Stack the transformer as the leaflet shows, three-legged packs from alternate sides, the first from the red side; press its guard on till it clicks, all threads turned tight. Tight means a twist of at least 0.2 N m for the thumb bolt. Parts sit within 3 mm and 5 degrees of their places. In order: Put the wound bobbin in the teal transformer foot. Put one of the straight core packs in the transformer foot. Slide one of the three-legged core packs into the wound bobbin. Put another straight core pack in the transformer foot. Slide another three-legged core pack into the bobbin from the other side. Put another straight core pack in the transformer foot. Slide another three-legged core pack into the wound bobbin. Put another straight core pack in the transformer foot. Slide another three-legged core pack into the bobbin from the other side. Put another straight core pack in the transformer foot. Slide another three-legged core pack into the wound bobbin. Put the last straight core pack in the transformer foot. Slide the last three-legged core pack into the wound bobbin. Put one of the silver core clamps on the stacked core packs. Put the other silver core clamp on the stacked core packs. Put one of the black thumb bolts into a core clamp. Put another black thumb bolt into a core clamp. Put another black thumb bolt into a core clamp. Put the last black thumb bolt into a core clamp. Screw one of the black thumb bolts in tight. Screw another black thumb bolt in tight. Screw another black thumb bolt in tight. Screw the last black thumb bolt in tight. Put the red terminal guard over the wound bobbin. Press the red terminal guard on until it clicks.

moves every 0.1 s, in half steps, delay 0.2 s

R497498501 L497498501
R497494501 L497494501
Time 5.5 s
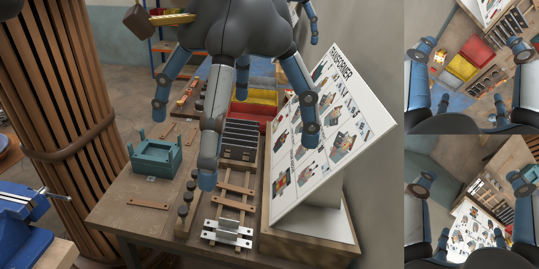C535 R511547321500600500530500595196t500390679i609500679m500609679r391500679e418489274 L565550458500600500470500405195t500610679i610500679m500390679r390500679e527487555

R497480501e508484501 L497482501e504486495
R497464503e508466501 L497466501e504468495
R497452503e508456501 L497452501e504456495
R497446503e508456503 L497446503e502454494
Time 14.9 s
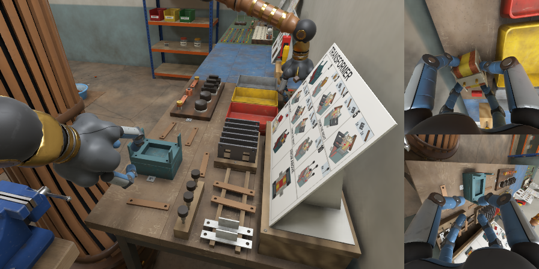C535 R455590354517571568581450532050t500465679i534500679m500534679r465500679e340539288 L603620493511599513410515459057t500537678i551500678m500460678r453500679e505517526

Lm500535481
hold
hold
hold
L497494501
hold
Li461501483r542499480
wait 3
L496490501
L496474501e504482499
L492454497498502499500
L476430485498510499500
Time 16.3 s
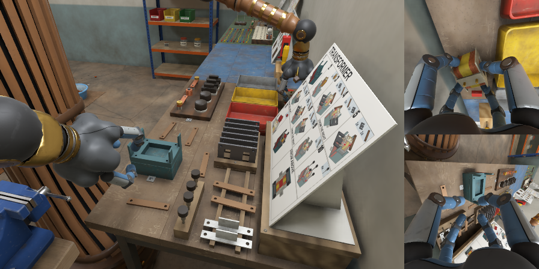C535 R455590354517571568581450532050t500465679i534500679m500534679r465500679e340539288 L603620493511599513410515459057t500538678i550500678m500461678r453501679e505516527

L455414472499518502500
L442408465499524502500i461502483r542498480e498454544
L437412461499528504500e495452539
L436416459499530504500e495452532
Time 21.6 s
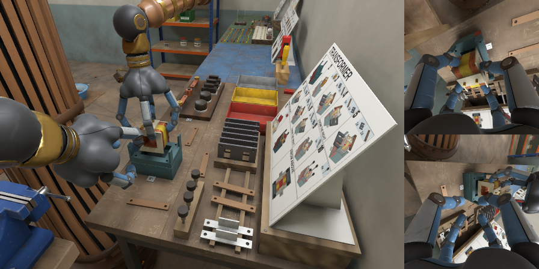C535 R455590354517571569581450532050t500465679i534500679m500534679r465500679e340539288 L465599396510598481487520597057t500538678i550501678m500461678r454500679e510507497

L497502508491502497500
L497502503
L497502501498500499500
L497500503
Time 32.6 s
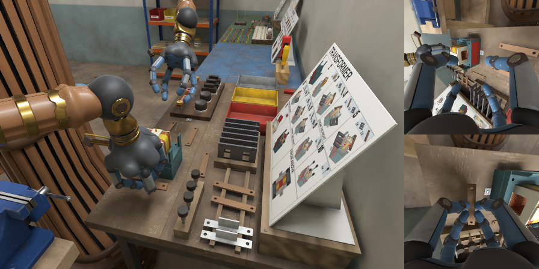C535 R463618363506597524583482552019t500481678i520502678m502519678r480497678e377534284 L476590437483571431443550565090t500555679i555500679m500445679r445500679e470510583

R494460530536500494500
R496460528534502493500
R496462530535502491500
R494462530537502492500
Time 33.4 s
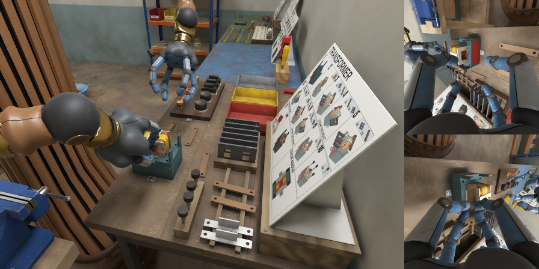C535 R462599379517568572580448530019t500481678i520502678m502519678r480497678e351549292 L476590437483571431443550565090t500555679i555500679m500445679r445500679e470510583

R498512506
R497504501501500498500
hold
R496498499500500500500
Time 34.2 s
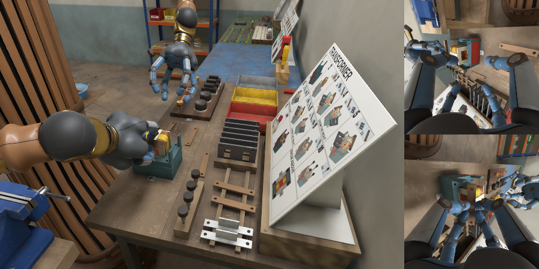C535 R462600381519561577579444525019t500481678i520502678m502519678r480497678e349552294 L476590437483571431443550565090t500555679i555500679m500445679r445500679e470510583

hold
hold
R500510500500498500500
R501524503499496502500
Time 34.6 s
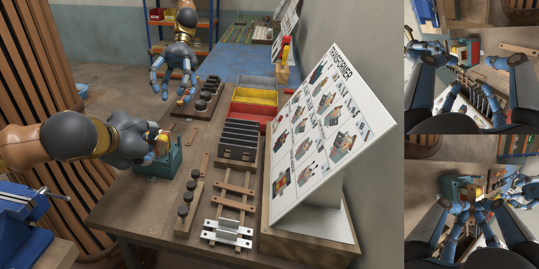C535 R462600381519561577579444525019t500481678i520502678m502519678r480497678e349552294 L476590437483571431443550565090t500555679i555500679m500445679r445500679e470510583

R501534503
R499540502500498500500
R497538501
R497532501
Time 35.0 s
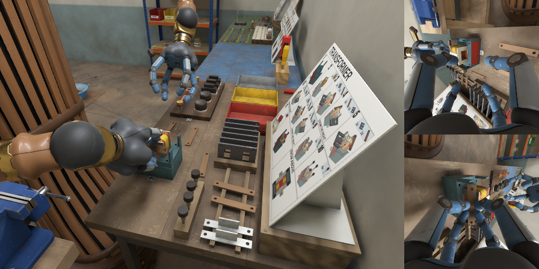C535 R462607381516561577579445527019t500481678i520502678m502519678r480497678e351555296 L476590437483571431443550565090t500555679i555500679m500445679r445500679e470510583

R498524499
R498518499
Rt500501499i497498498m498498498r503503497
R497500501t500496500i503498500m498503500r497503499
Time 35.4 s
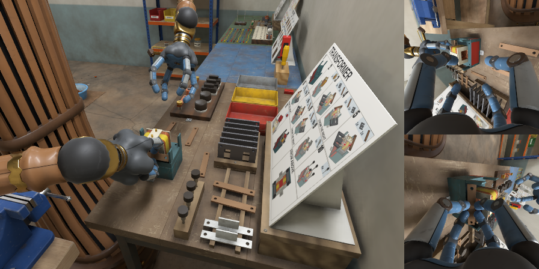C535 R462614381516561577579445527019t500481678i520502678m502519678r480497678e351557298 L476590437483571431443550565090t500555679i555500679m500445679r445500679e470510583

Rt500492501i507498501m498507501r493503500
Rt500492502i508498502m498508502r492503502
Rt500495501
Rr497500501
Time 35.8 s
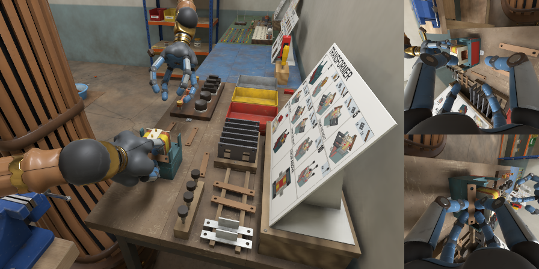C535 R462614381516562577579445527031t500474679i525500678m500525678r475500678e351557298 L476590437483571431443550565090t500555679i555500679m500445679r445500679e470510583

Ri501500500m500501500
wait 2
R494490485 L508500501505494504500t500495500i495500500m500505500r505500500e512494489
R490476467r501500500 L521502501509486510500t500489500i489500500m500511500r511500500e519486488
R484462448498500499500 L534506499512480513500t500488500i488500500m500511500r512500500
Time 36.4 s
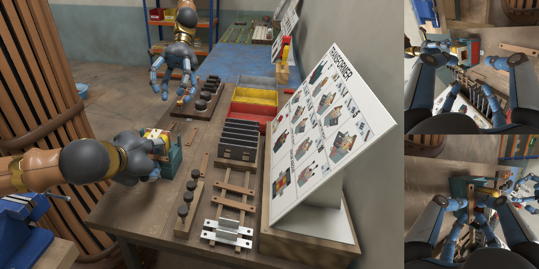C535 R462613380516562577579445527036t500472679i527500679m500527679r472500679e351557298 L476590437483571432442548565088t500554679i554500679m500446679r446500679e471509583

R481450438496500501500e478458471 L540508499516474514500t500488500i488500500m500511500r512500500
R480442436493502502500e480448466 L544506501518472515500t500488500i488500500m500511500r512500500
R481438438490502503500 L545506503516472514500t500488500i488500500m500511500r512500500
R482440443489502502500 L545506503516472514500t500488500i488500500m500512500r512500500
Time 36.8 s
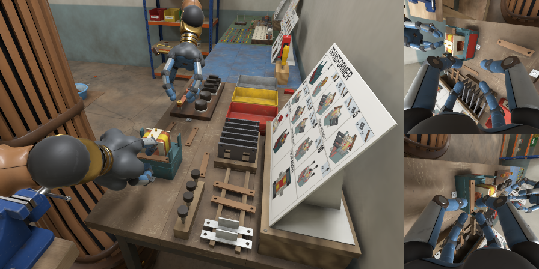C535 R459604369517564575579446528036t500472679i527500679m500527679r473500679e346551294 L484592437487576437428536559063t500540679i542500679m500458679r459500679e475508580

R484446450491502501500 L545508503516472514500t500488500i488500500m500512500r512500500
R485460463493500502500 L546508501516472514500t500490500i487500500m500512500r512500500
R491474478496500501500 L546508501516470514500t500495500i494500500m500507500r506500500e530488468
R497488490 L546508501517470512500t500497500i494500500m500506500r505500500e530486468
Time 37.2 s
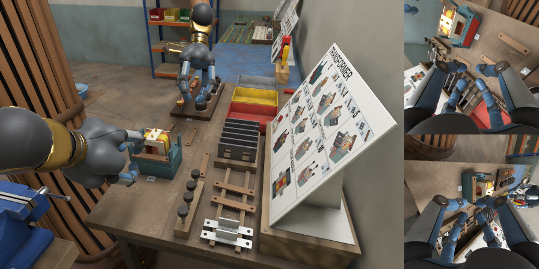C535 R456592356517570570581449531036t500472679i527500679m500527679r473500679e341540288 L495594438490582444413520545033t500525679i528500679m500471679r473500679e480506575

L546508501517470512500t500498499i496500498m500503498r504500498e531486466
L546508501515470512500t500494497i491500496m500508496r509500496e529488466
R497498501 L546506501515470512500t500499500i499500500m500502500r501500500e530486464
L546506501516470510500t500501501
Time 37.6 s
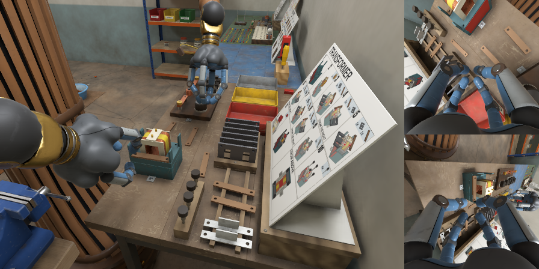C535 R455590354517571569581450531036t500472679i527500679m500527679r473500679e340537287 L506597438492588453403505525021t500520678i520500679m500479678r480500678e486503569

L546508501516470510500
L545508503516468510500
L545508503516468510500
L546508501514468507500
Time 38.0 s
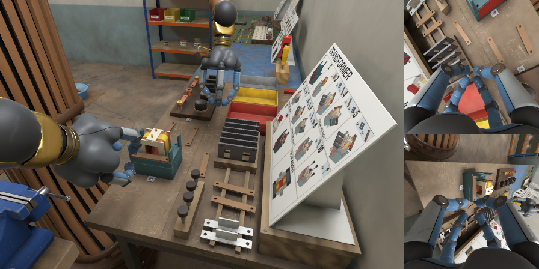C535 R455590354517571569581450531036t500472679i527500679m500527679r473500679e340537286 L518599439494593463400493498020t500520679i520500679m500480679r480500679e494500559

L546508501514468507500e526490456
L546506501514468507500e527484454
L546506501515470505500
L544508501515470505500
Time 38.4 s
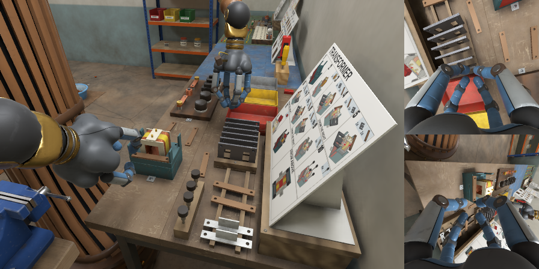C535 R455590354517571569581450531036t500472679i527500679m500527679r473500679e340537287 L528601439496596472404488476020t500520679i520500679m500480679r480500679e497499553

L542506502513470505500
L531504502511478504500
L520502503508486503500
L508502501
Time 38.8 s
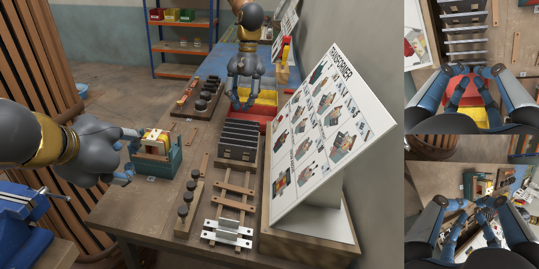C535 R455590354517571569581450531036t500472679i527500679m500527679r473500679e340537287 L538603439496598482413487452020t500520679i520500679m500480679r480500679e503497543

L501500503500498500500
hold
hold
hold
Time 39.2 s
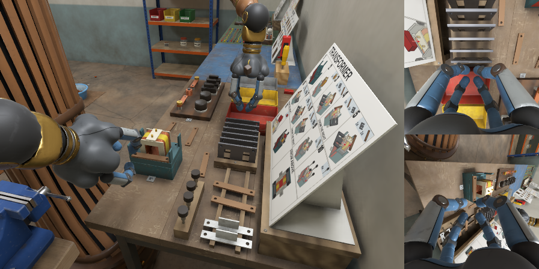C535 R455590354517571569581450531036t500472679i527500679m500527679r473500679e340537287 L539603439495598483415487449020t500520679i520500679m500480679r480500679e503498542

hold
hold
L499498504
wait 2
L499500502
hold
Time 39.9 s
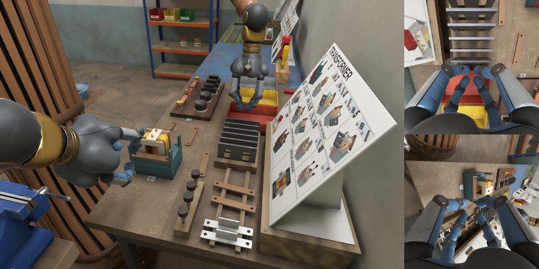C535 R455590354517571569581450531036t500472679i527500679m500527679r473500679e340537287 L539603440496598483415487450020t500520679i520500679m500480679r480500679e503497542

L498500499
L495506490
L491514478e509508474
L490524473
L491530476
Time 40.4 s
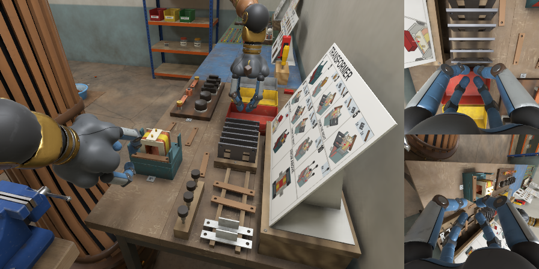C535 R455590354517571569581450531036t500472679i527500679m500527679r473500679e340537287 L539605438495598483415487450020t500520679i520500679m500480679r480500679e504498539

L494534487
L497534497
L497530501
L497522501
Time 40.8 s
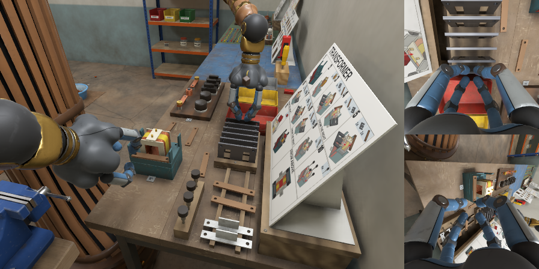C535 R455590354517570569581450531036t500472679i527500679m500527679r473500679e340537287 L538611433495598483415487450020t500520679i520500679m500480679r480500679e505502536

L499510502
Le502498494
hold
Lt500497500i497500500m500503500r503500500
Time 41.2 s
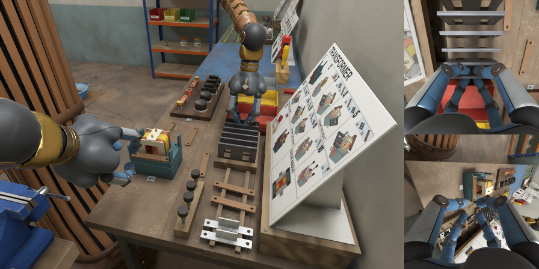C535 R455590354517571569581450531036t500472679i527500679m500527679r473500679e340537287 L538616433495598483415487450020t500520679i520500679m500480679r480500679e505505534

L497500503t500495500i495500500m500505500r505500500
Lt500495500i494500500m500505500r505500500
Lt500495500i494500500m500506500r506500500
Lt500498499i498500499m500502499r502501499
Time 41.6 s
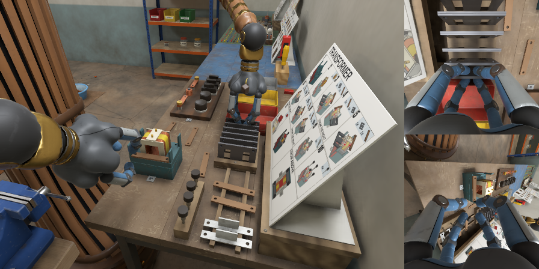C535 R455590354517570569581450531036t500472679i527500679m500527679r473500679e340537287 L538616433496598483415487450016t500517679i518500679m500482679r482500679e505505534

Lt500494497i492499495m500509495r509501495
Lt500490493i486499490m501515490r515501490
Lt500488493i482499489m501518489r518501489
L499494502t500489493i484498491r517502490
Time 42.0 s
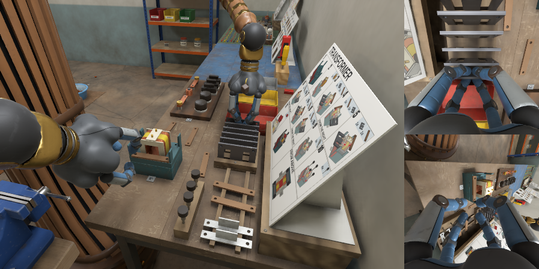C535 R455590354517570569581450531036t500472679i527500679m500527679r473500679e340537287 L538616433496598483415487450011t500515679i515501679m499484679r484499679e505505535

L497478501i486498492m503515491
L497458501r516503491
L499440502498500499500e500472511
L499428504493500502500e497470520
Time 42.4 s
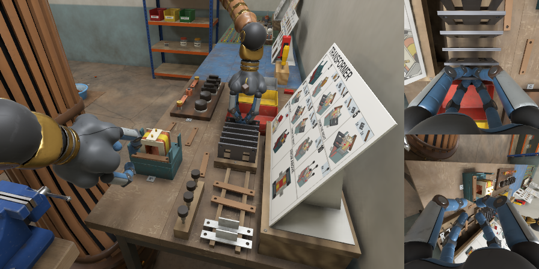C535 R455590354517571569581450531036t500472679i527500679m500527679r473500679e340537287 L538615433496598483415488450008t500513678i512501678m498486678r486498678e505504535

L498414506483500505500e488476540
L494408504477500507500i486497491m504515491r516505490e478488558
L473418503472500507500e471500564
L448436497467500510500e463522570
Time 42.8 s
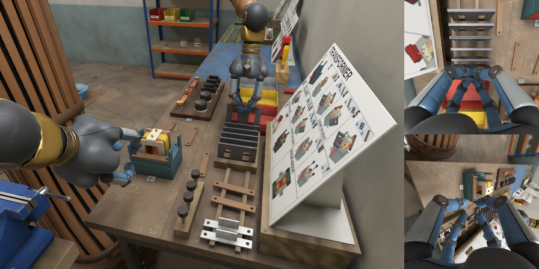C535 R455590354517570569581450531036t500472679i527500679m500527679r473500679e340537287 L538599433495597477415484450007t500513678i512502678m499486678r486498678e503498541

L427464491467500510500i486496492e457544568
L411488488471500509500e456556559
L402500485472500507500e455560550
L402502485472502507500e452564547
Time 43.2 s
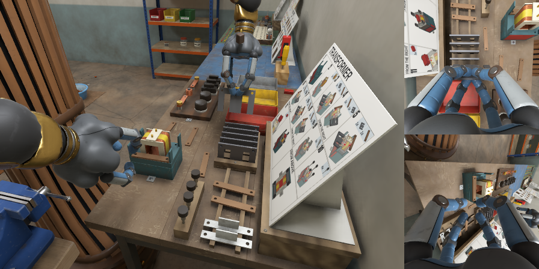C535 R455590354517570569581450531036t500472679i527500679m500527679r473500679e340537287 L528586432490589456416468456007t500513678i512501677m499486678r487498678e495501557

L403502485472502507500i486495492r516506490e449566544
L403502485471500509500e444572540
L403502487471500509500e441570535
L401502487472500507500
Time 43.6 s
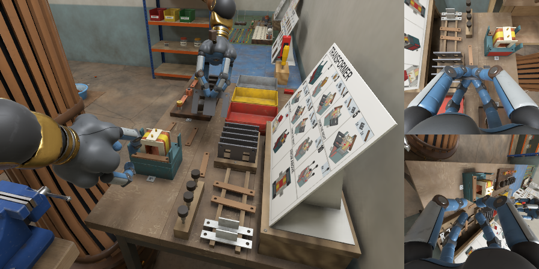C535 R455590354517570569581450531036t500472679i527500679m500527679r473500679e340537287 L504586427485576437418455465007t500513678i513501678m499486678r487498678e481517570

L402502485472500507500t499490494m505515491r516507490
L404504484472502507500
L419520489474502508500e427576515
L439536492476500509500e429572509
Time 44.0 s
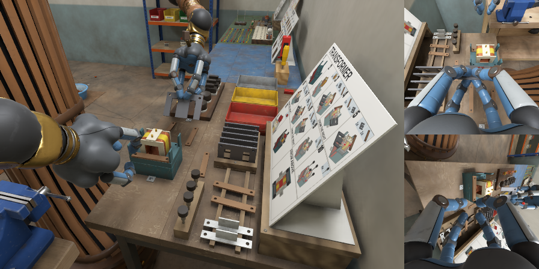C535 R455590354517571569581450531036t500472679i527500679m500527679r473500679e340537287 L482586422481560422421444475007t500513678i513501678m499486678r487498678e465533577

L467540497483500505500t499490494i486494492m506515491r516508490
L489534500
L499518502497502501500
hold
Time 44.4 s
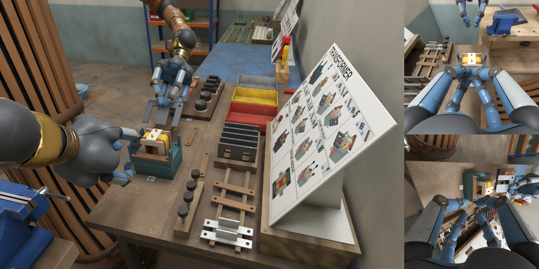C535 R455590354517571569581450531036t500472679i527500679m500527679r473500679e340537286 L471593420479548415423438484007t500513678i513501678m499486678r487498678e454545578

hold
Lt499490494r516509490
hold
hold
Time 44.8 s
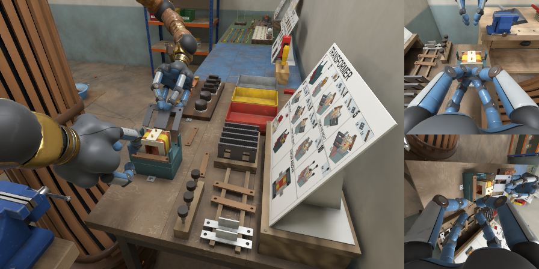C535 R455590354517571569581450531036t500472679i527500679m500527679r473500679e340537287 L472595420479547414423438485007t500513678i513501678m499486678r487498678e453546578

L499514504t499490495i487493492m507514492r515510491
L499530504t499491495i488493493m507513493r514510492
L497542503t499492495i489493493m507512493r513509492
L499546504t499492495i490493494m507511493r512509492
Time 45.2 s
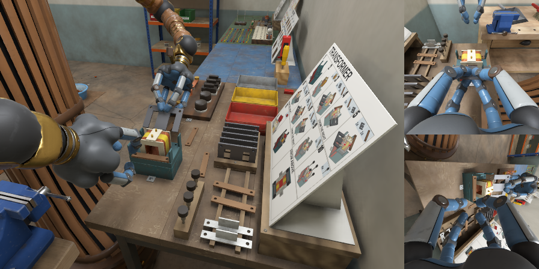C535 R455590354517571569581450531036t500472679i527500679m500527679r473500679e340537287 L471598420478547414423438485008t500514678i513501678m499486678r486499678e452548578

L499546504t499492496m507511494r512508493
L500546506t499493496i491493494m507510494r511508493
L501542509t499493496i491493495r511508494
L500540513t499493496
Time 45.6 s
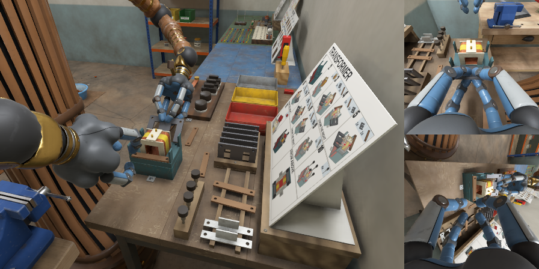C535 R455590354517571569581450531036t500472679i527500679m500527679r473500679e340537286 L471608421478547414423438485008t500514678i513501678m499486678r486499678e449552576

L500534511t499493496
L499528508t499494497r512508493
L498518499t499494497m508512493
L496510492t499495497
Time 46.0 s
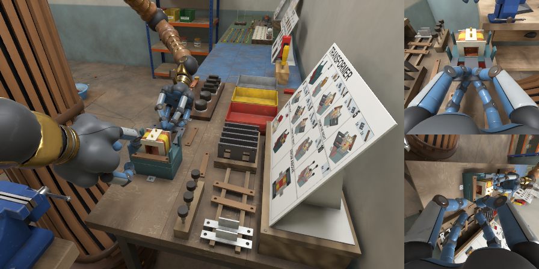C535 R455590354517571569581450531036t500472679i527500679m500527679r473500679e340537287 L472616423479546414423438486009t500513677i513502678m498484679r484498679e444557575

L493506483t499495497e525496488
L491506478t500494497i490498494m502513493r513502492e531496485
L489506471
L488504466
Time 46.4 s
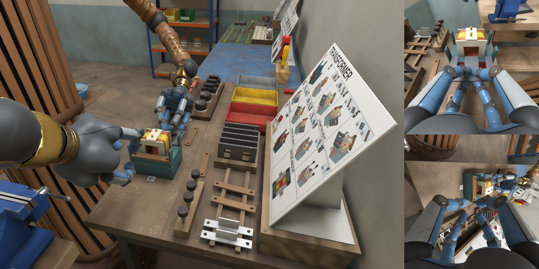C535 R455590354517571569581450531036t500472679i527500679m500527679r473500679e340537287 L471617419478545413423437486010t500513677i513503678m497484679r484497680e446558573

L488504466
L489504471
L493504483
hold
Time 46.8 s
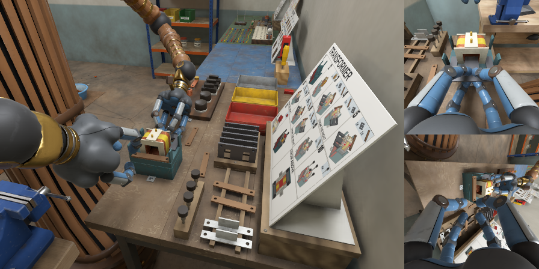C535 R455590354517571569581450531036t500472679i527500679m500527679r473500679e340537286 L470617413478545414424437486009t500513678i513503677m496484679r484497679e449559569

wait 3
L497506501t500495498i492497496m504510494r511503494
Lt500500499i498497498m504504496r505503496
Lt500505501i505497501m504497499r498503499
Lt500507501i508497502m504495500r496503500
Lt500507502i508496503m504495501r495503500
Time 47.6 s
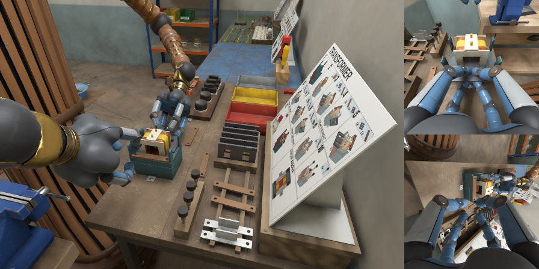C535 R455590354517571569581450531036t500472679i527500679m500527679r473500679e340537286 L469617412478546414424437486011t500514677i513503677m497484678r483497679e450560568

Lt500505501i506496502m502496501
L500498506i504496501m500499500r498500500
L502496518t500502500i502496500
L507490530t500499500r501500500
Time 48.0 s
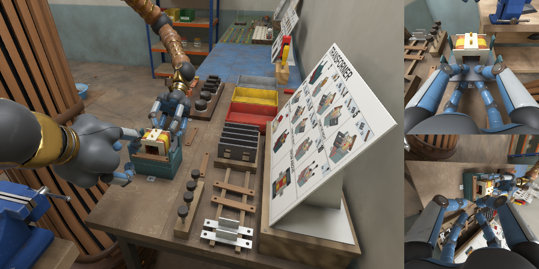C535 R455590354517571569581450531036t500472679i527500679m500527679r473500679e340537286 L469618412478547414423438485024t500522679i523500680m501478679r479500679e451559568

L508482537i498501499
L507478530t500498500
L502478513
L499484497
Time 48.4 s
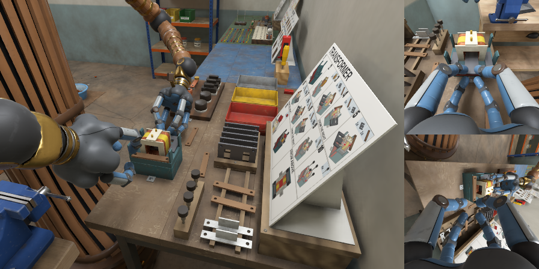C535 R455590354517570569581450531036t500472679i527500679m500527679r473500679e340537286 L471615418479547414423438485023t500522679i523499679m500479679r479500679e449557572

L493494483
L491500471
L490502467
L491502471
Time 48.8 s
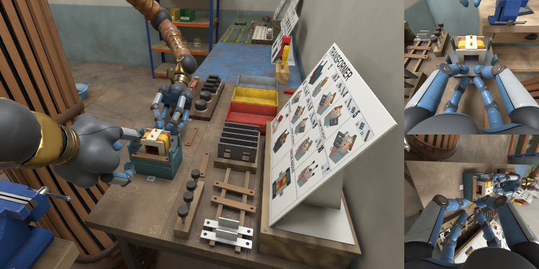C535 R455590354517571569581450531036t500472679i527500679m500527679r473500679e340537286 L470613415478547414423438485022t500521679i522500679m500479678r480500678e451556571

L492502480e516504484
L493502489m500499501
Lr499500501
L498500499
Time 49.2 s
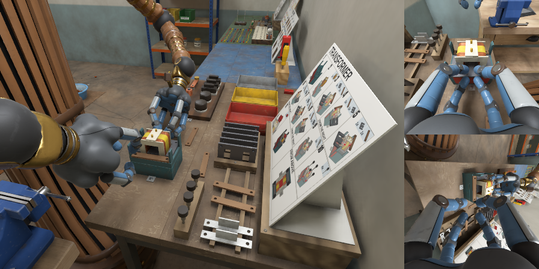C535 R455590354517571569581450531036t500472679i527500679m500527679r473500679e340537286 L469613411478547414423438485021t500521679i522500679m500480678r480500678e454557568

hold
hold
Lm499499501
Lr498499500
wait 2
L502486520m500498501r500501500
L508476539502500501500t500503500i502500500m499495501r498500500
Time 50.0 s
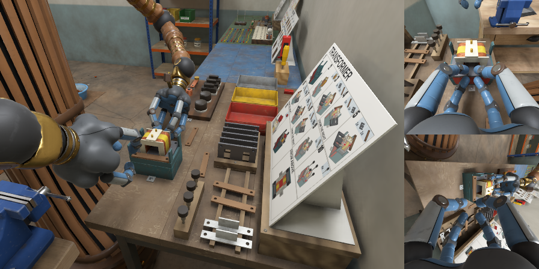C535 R455590354517571569581450531036t500472679i527500679m500527679r473500679e340537286 L469613410479547414423438485021t500521679i522500679m500480679r478500679e454557568

L517478548511500498500t500508500i508500500m500491500r493500500
L522484548523500493500t500508500
L524496536530500492500r494500500
L524506523532500492500
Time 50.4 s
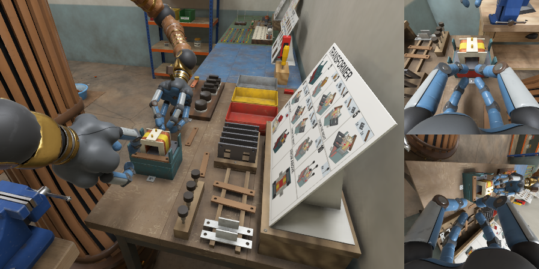C535 R455590354517570569581450531036t500472679i527500679m500527679r473500679e340537286 L472610419479553418422440481032t500526679i525500679m500474679r475500679e454551573

L519510517532502492500
L519510517533500490500
L519510517535500491500e561462466
L521510520535500491500e563460458
